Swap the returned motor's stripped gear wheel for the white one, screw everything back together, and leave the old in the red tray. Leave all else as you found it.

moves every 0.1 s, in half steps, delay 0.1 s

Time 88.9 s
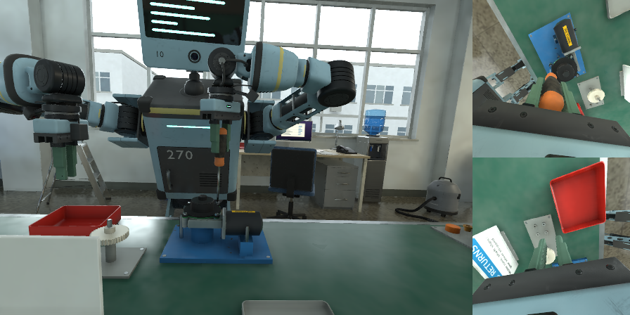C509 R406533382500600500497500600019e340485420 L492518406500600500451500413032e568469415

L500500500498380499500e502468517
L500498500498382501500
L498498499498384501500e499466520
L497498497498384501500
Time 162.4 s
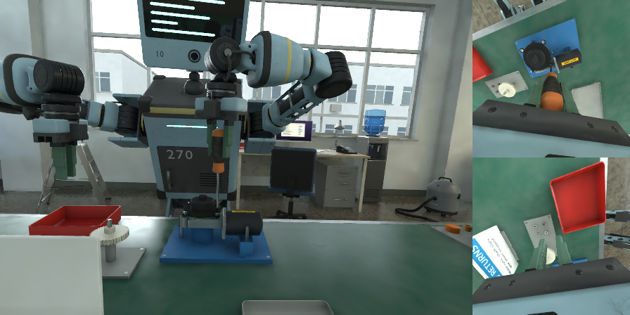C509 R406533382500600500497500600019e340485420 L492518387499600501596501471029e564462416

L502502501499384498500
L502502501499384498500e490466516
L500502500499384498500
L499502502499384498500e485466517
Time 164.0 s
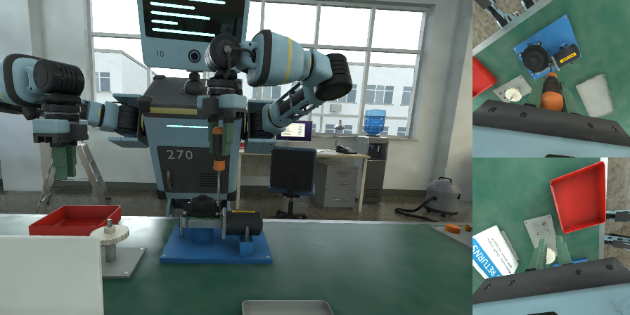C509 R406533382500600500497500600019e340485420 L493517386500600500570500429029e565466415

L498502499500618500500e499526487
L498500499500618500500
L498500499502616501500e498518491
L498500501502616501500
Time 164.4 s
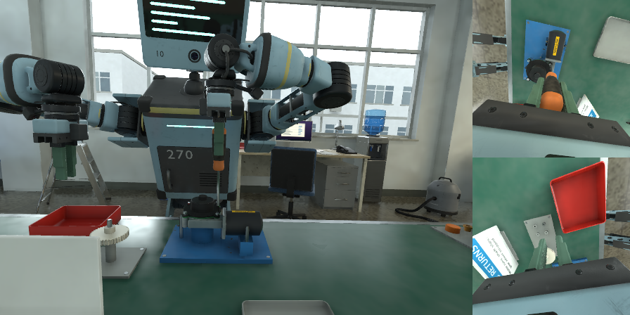C509 R406533382500600500497500600019e340485420 L492517386500600500489500401029e565472412

L498500501500618500500
L498500501500618500500e498522491
L498500501502618501500
L498500501502618501500e496516493
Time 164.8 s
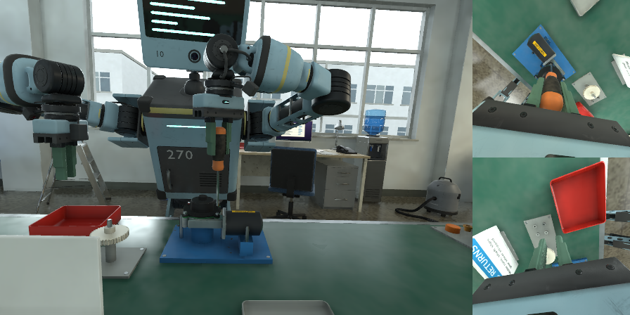C509 R406533382500600500497500600019e340485420 L492517387500600500411500455029e564478409

L500500500499618502500
L499500502499618502500
L501502502502610501500e498520493
L499506502502576501500e499506498
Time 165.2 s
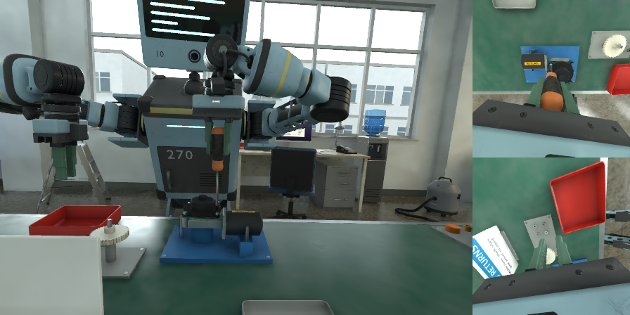C509 R406533382500600500497500600019e340485420 L492517387500600500405500530029e563481408

L500510500500538500500e505496503
L500508500500514500500
hold
L500502500
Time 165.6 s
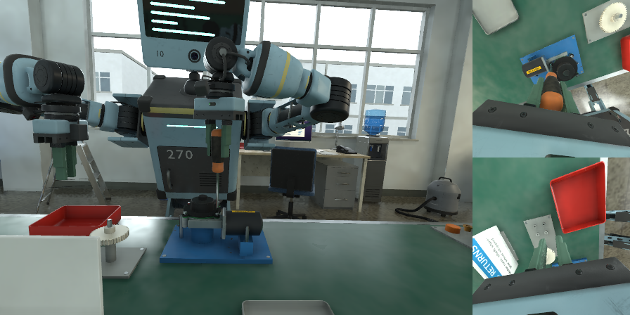C509 R406533382500600500497500600019e340485420 L492518387500600500416500555029e564481408

hold
L500502500500492500500e501494502
L501502498500452500500e503468511
L501502498498406499500
L501502498498386499500e503472511
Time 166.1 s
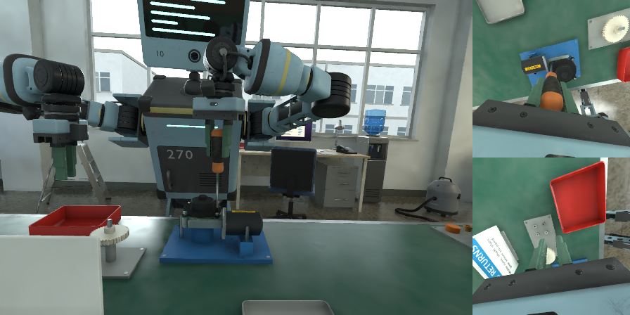C509 R406533382500600500497500600019e340485420 L492518387500600501405500532029e564478409

L501500496498384499500
L501500496498384499500e501474511
L501502496498384499500
L501502496498390499500e499476510
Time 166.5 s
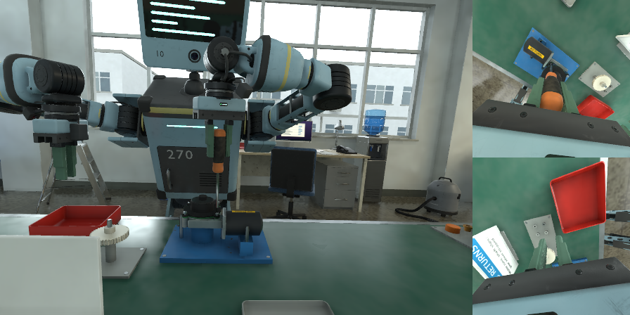C509 R406533382500600500497500600019e340485420 L492518387500600501415500448029e564473411

L501502498499392498500
L502502499497390497500
L502502499497388497500
L503502497498384499500
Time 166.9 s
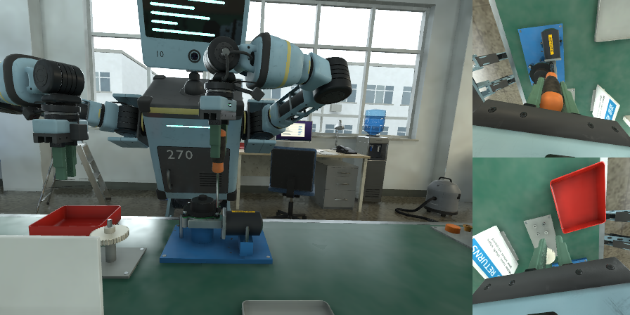C509 R406533382500600500497500600019e340485420 L492518387500600501492501400029e564468414

L502502499498384499500
L502502499497384497500e498472514
L502502501497384497500
L502502501497384497500e494468515
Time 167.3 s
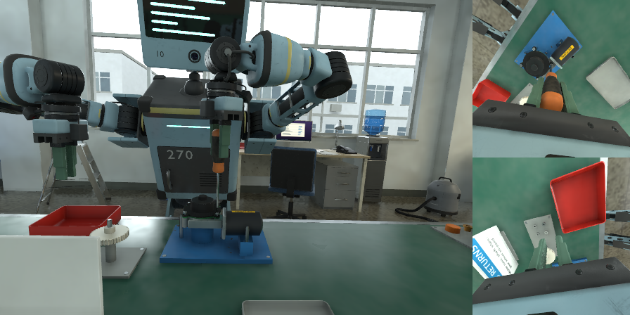C509 R406533382500600500497500600019e340485420 L492518387499600501563501422029e564464415

L502500501499384498500
L502500499499384498500e492468516
L502500501499384498500
L502500501499384498500e487466517
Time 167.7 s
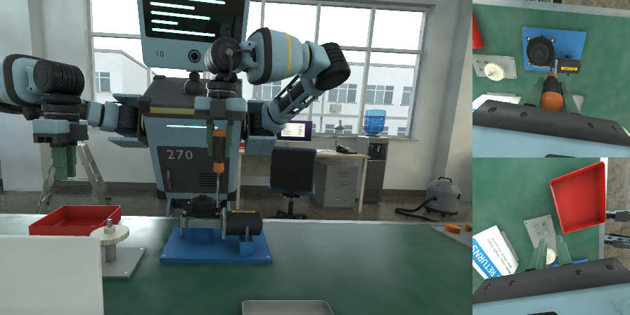C509 R406533382500600500497500600019e340485420 L493518387499600501600501499029e563458418

L500500500499384498500
L500500500499384498500e482462520
L499500502499390498500
L500494500499452498500e498498499
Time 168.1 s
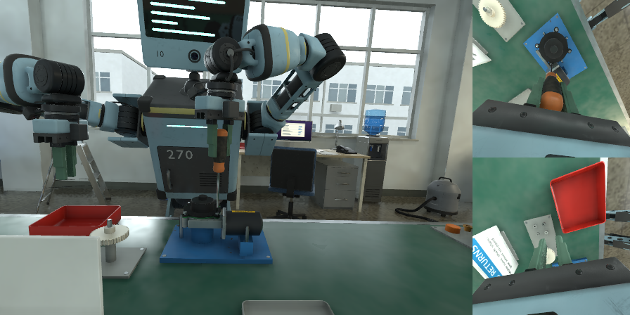C509 R406533382500600500497500600019e340485420 L492518388499600501565500576029e561451422

L500488500499532498500
L502490499500584500500
L502496499502608501500
L501500498502614501500e511534482
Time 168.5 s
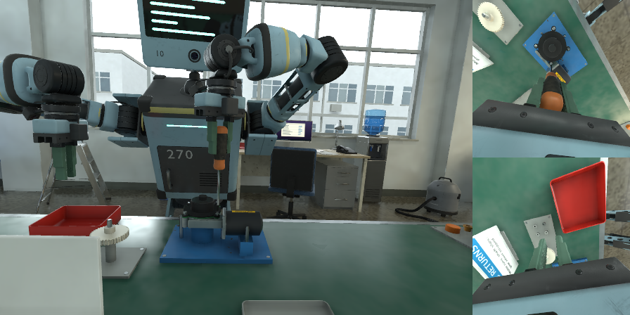C509 R406533382500600500496500600019e340485420 L493517387500600500584500554029e562453421

L501500498500618500500
L501500498500618500500e506528485
L501500498500618500500
L499500498500618500500e502526486
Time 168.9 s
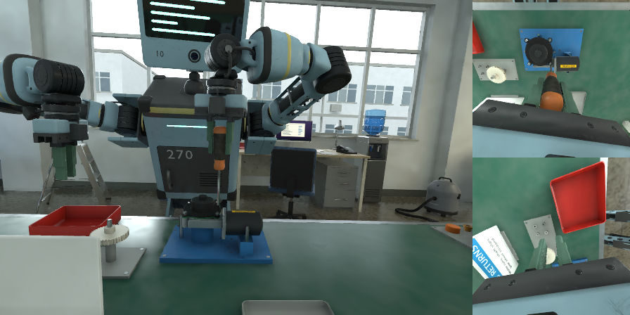C509 R406533382500600500497500600019e340485420 L493517387500600500595500470029e564461417

L499502498502616501500
L498500499500616500500e499524487
L498500499500618500500
L498500499500618500500e497524487
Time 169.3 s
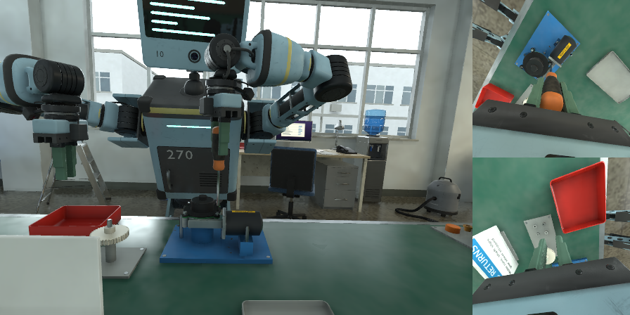C509 R406533382500600500497500600019e340485420 L492517386500600500527500404029e565468413

L498500499500618500500
L498500499500618500500e497522489
L498502499502618501500
L498500501502618501500e498520491
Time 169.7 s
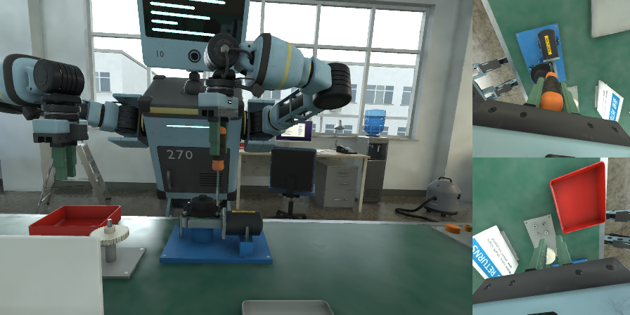C509 R406533382500600500497500600019e340485420 L492517386500600500442500418029e564474411

L498500501500618500500
L499500502500618500500e498516493
L499500502500618500500
L499500502501618502500
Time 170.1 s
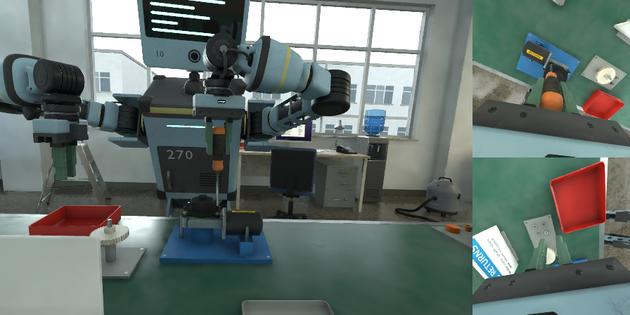C509 R406533382500600500497500600019e340485420 L492517386500600500402500483029e564477409

L499502502502614501500e500520494
L499506502500584500500
L499508502500544500500e502502501
L500508500500518500500e501494502
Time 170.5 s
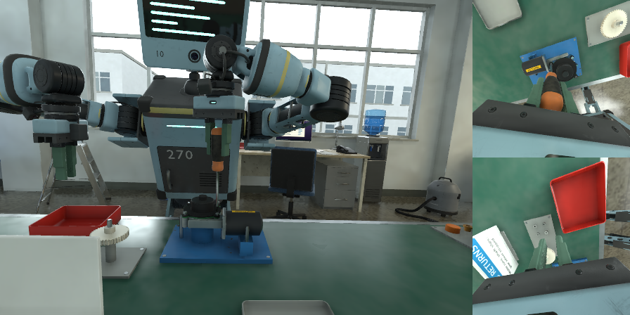C509 R406533382500600500497500600019e340485420 L492518387500600500415500553029e563481408

hold
hold
hold
L501502498500454500500
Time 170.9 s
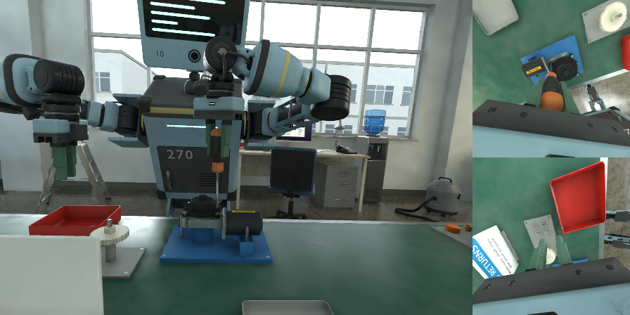C509 R406533382500600500497500600019e340485420 L492518387500600500416500555029e564480408

L501502498500410500500e506484508
L501500498498394499500
L501500498498392499500
L501500498498392499500e500482506
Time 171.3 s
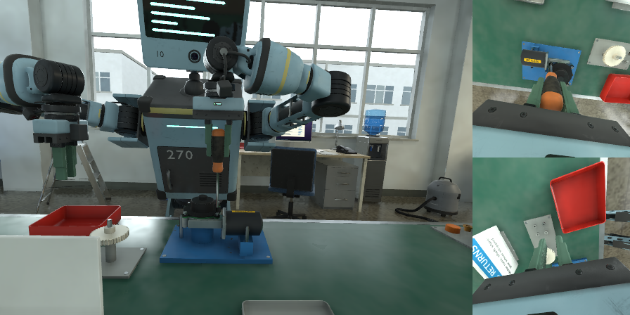C509 R406533382500600500497500600019e340485420 L492518387500600500400500495029e564478409

L501500496498392499500
L501500496498392499500e500478508
L503502497498392499500
L502502499496392499500e501476511
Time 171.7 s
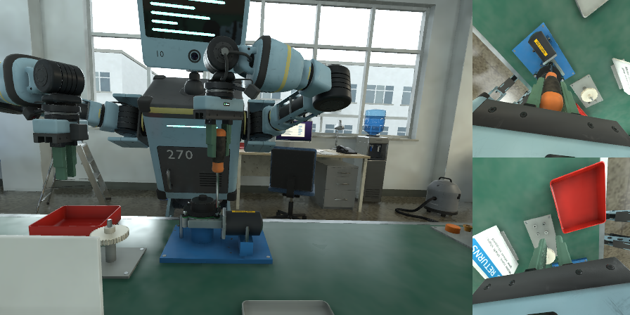C509 R406533382500600500497500600019e340485420 L492518386500600501435501424029e564474411

L502502499497392497500
L502502499499394498500e499472512
L502502499499392498500
L502502499499392498500
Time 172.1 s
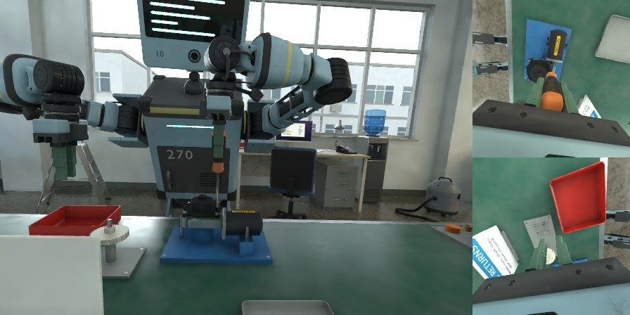C509 R406533382500600500497500600019e340485420 L492518387499600501520501402029e565467414

L502502499499394498500e495474511
L502502501499394498500
L502502501497392497500
L502502501497392497500e494472513
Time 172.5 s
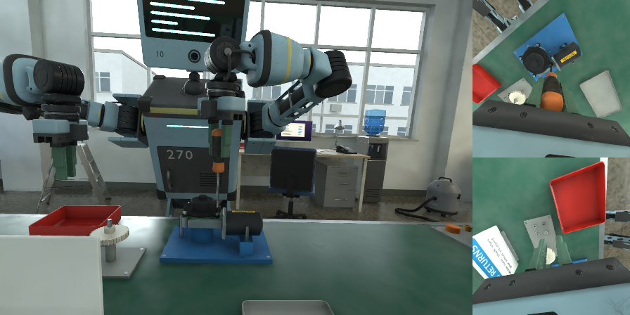C509 R406533382500600500497500600019e340485420 L492518387499600501585501447029e564463416

L502502501499394498500
L502502501499394498500e492468516
L502500501499402498500
L502494501e497494503
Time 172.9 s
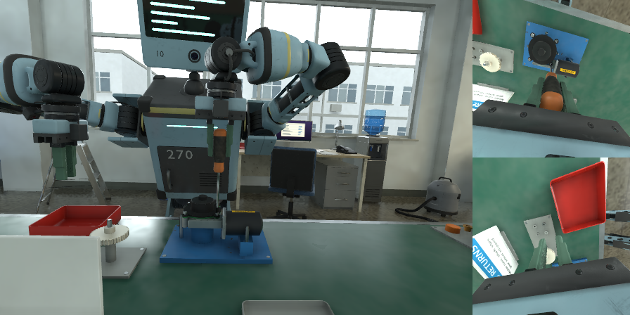C509 R406533382500600500497500600019e340485420 L493518387499600501599501514029e563458419

L502490501499498498500e504514493
L502492499499512498500e504514493
L500496500500508500500
hold
